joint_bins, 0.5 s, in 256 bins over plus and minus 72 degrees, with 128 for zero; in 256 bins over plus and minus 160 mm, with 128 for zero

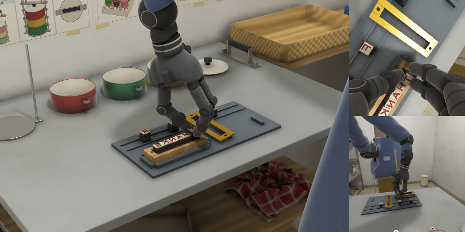R joints 124 16 -123 125 -62 26 -6, 537 -55 880, -17 -18 -97, -94 -27 22, 6, tips 0 -16 175, 15 11 176, -15 15 178. Torso joints 569. Camera -166 803 1465, 59 -67 -45, -76 -65 -2

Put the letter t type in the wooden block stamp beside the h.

127 128 128 128 128 127 128 0 128 127 129 128 128 128 128 127 128 128
